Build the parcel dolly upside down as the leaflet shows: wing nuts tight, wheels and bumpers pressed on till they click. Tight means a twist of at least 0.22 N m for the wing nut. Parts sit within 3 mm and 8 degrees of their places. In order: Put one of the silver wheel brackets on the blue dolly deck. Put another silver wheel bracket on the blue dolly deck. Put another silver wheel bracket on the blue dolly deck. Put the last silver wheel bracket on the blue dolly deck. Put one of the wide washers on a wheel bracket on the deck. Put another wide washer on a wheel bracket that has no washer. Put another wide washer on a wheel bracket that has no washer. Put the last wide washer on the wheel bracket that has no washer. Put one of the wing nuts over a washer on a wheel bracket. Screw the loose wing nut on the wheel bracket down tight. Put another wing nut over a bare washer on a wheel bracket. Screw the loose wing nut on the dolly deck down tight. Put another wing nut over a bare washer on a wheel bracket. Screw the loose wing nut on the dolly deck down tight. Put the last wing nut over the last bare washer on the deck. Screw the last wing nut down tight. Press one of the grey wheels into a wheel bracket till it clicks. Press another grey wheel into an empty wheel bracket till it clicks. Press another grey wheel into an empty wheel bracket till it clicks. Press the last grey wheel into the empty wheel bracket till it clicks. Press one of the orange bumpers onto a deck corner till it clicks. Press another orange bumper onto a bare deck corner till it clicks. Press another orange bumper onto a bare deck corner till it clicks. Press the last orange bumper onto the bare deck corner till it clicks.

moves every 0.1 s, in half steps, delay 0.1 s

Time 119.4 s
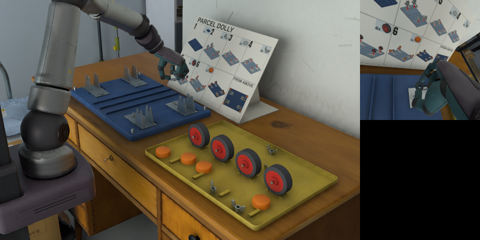C526 R492641616502600501599498510010t518529607i518563608m507545564r490542557l478542552e429552538

R405510604500456500500
R405516606500456500500
R405522604500456500500
R408534599502458502500
R415548593502460502500
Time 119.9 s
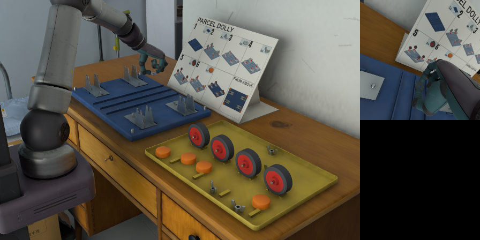C526 R474643638502600501592498540010t517529607i518563608m507545564r490542557l478542552e427556545

R431558575502466500500
R450562554502476500500
R470552530502486500500
R486534512
hold
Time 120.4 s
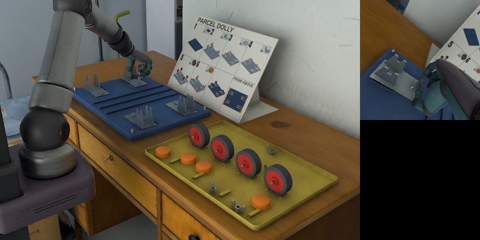C526 R461654652501600501581498558010t517529607i518563608m507545564r490542558l478542552e426563554

hold
hold
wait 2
R500498500
R502500500
R502504500
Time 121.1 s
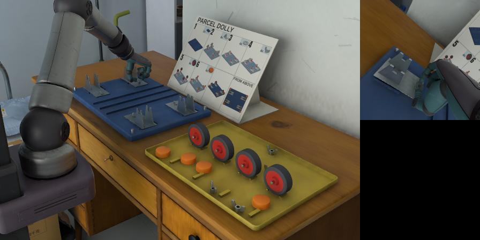C526 R460656653501600502581498559010t517529607i518563608m507545564r490542558l478542552e426564555

R502510500
R500512498
R500512498
R498512498
R498514498
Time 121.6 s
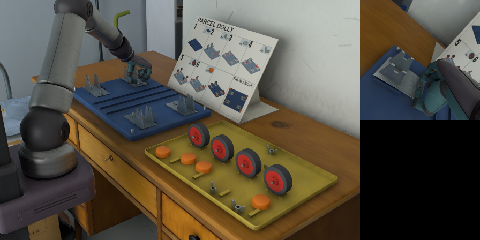C526 R461659654501600502581498559010t517529607i518563608m507545564r490542558l478542552e426565556

hold
R500506498
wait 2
R501502496t500502499i501496499
R501500496t500501500i500499500
Rt500499500i500501500
Rt499496501i499504500
Rt499494501i499507500
